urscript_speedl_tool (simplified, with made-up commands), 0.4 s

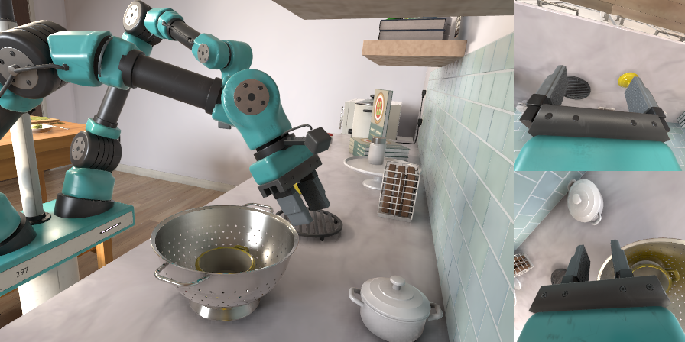R 89 195 479, 52 84 -18, -67 27 -69, 36. L -65 138 996, 0 100 0, 39 0 92, 94. Camera 377, 1 28 96, 100 -5 0

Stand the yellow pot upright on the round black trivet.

right: speedl(in_tool([-0.148, 0.140, -0.114, -0.58, -0.46, 0.98]), a=5)
right: rq_move(156)
left: speedl(in_tool([0.000, 0.000, 0.000, 0.00, 0.00, 0.00]), a=5)
left: rq_move(0)
